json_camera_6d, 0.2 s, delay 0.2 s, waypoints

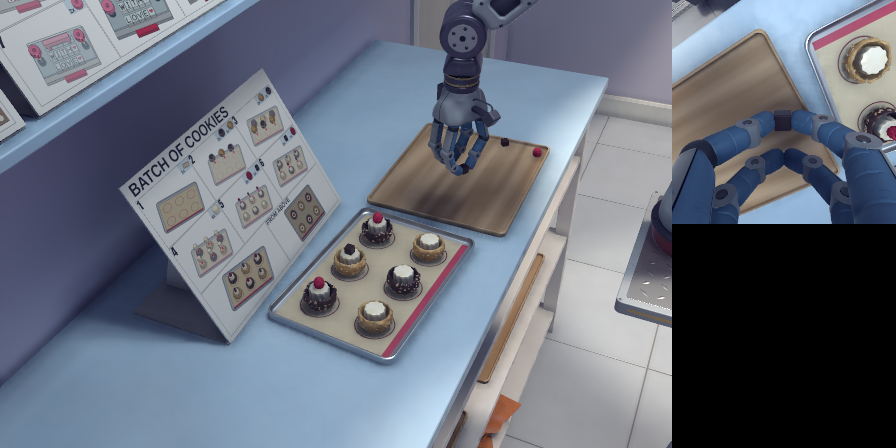R 217 -114 1391, 4 79 61, -82 38 -43, 10, tips 18 -14 146, 18 12 147, -18 6 146, -18 -7 146. Camera 1743, -5 -80 -60
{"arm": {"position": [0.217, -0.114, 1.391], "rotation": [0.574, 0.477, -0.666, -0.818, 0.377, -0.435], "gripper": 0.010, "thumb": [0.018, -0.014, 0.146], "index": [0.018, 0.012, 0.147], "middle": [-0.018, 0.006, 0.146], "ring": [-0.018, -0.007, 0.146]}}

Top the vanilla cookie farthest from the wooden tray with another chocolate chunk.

{"arm": {"position": [0.158, -0.057, 1.320], "rotation": [0.688, 0.418, -0.593, -0.724, 0.439, -0.531], "gripper": 0.000, "thumb": [0.018, -0.009, 0.144], "index": [0.018, 0.006, 0.144], "middle": [-0.018, 0.001, 0.143], "ring": [-0.018, -0.002, 0.143]}}
